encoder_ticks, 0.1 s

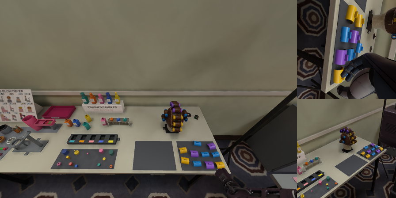R joints 36 72 -113 100 -30 -53 73, 278 -431 853, 12 -69 -71, 87 42 -26, 16, tips 13 26 104, 20 55 105, 5 55 105, -8 34 55, -18 33 49. Torso joints 851. Base. Head 0 42. Camera 134 -4 1579, 74 0 -67, -1 -100 0
2454,2863,758,3183,1711,1440,2876,16,13,26,104,20,55,105,5,55,105,-8,34,55,-18,33,49,851,0,0,2048,2043,2526

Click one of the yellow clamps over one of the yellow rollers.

2466,2874,796,3138,1724,1526,2971,11,13,27,104,19,55,105,5,54,105,-8,34,56,-18,33,50,851,0,0,2048,2043,2526
